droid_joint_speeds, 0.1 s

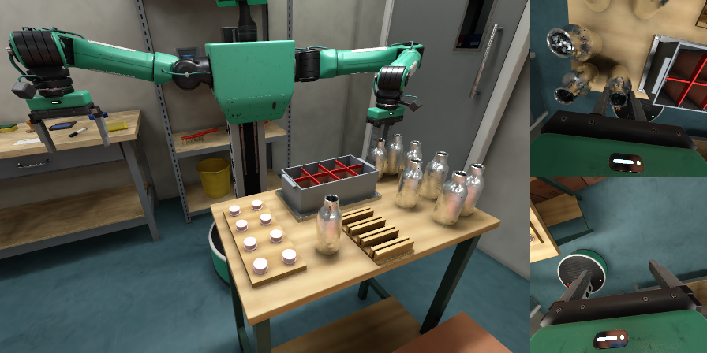R joints 5 105 -1 110 106 -89 19, 440 -535 257, 0 0 -100, 0 -100 0, 110. L joints 99 71 -102 123 -90 85 -124, 463 346 141, 0 0 -100, 8 -100 0, 32. Torso joints 583. Base. Camera 1134 -253 466, -85 23 -48, 29 96 -4

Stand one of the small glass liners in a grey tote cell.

[0.01, 0.00, 0.00, 0.00, 0.00, 0.00, 0.00, 0.00, -0.01, 0.05, 0.01, 0.04, -0.02, -0.07, -0.01, 1.00, 0.000, 0.000, 0.000, 0.00]
